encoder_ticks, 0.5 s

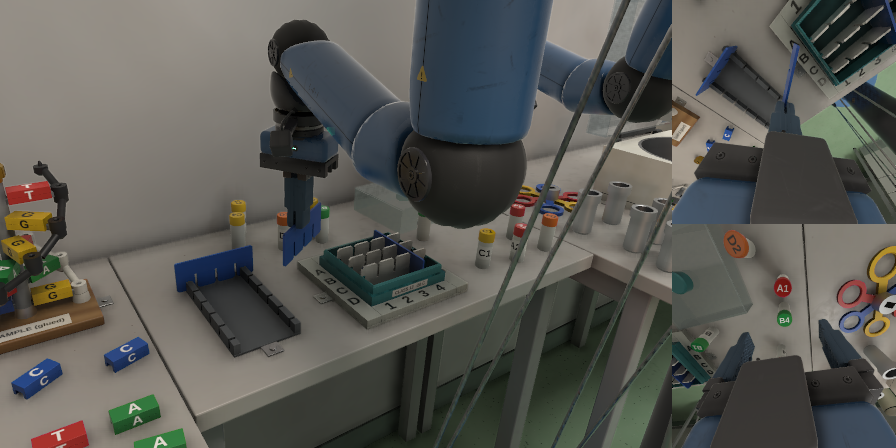R joints 14 8 92 0 -100 -14, 477 -313 125, 0 0 -100, 0 -100 0, 94. L joints -6 -9 114 -1 -105 -49, 378 186 145, 1 1 -100, -81 -58 -1, 2. Torso joints 819. Base. Camera -217 525 452, 75 -51 -42, -55 -84 3
2205,2144,3089,2048,910,1891,94,1980,1950,3348,2042,849,1494,2,819,0,0,2048

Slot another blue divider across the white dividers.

2205,2144,3089,2048,910,1891,94,1795,1963,3331,2046,853,2030,0,819,0,0,2048
